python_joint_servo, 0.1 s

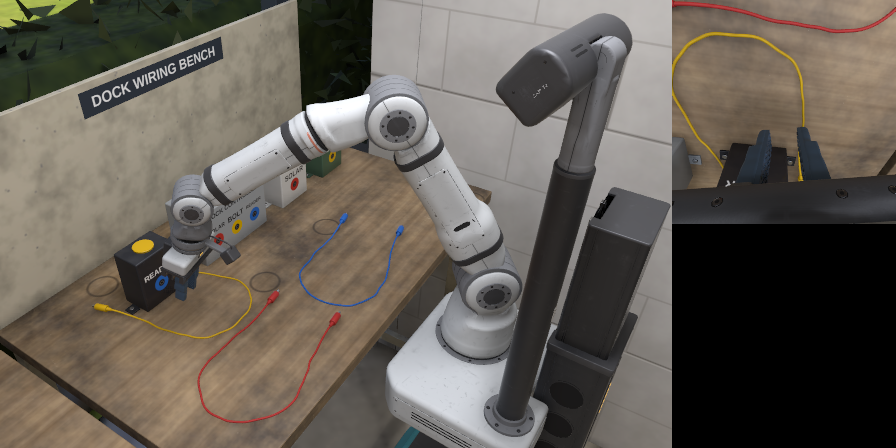R joints -39 24 96 -7 47 26, 529 349 986, 23 7 -97, -28 96 0, 25. Torso joints 437. Camera -219 873 1761, 48 -65 -58, -81 -59 -1
arm.servo_j([-0.673, 0.420, 1.680, -0.121, 0.825, 0.460])
arm.gripper.move(0.025)
torso.move(0.437)

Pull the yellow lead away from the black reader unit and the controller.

arm.servo_j([-0.701, 0.500, 1.631, -0.130, 0.785, 0.493])
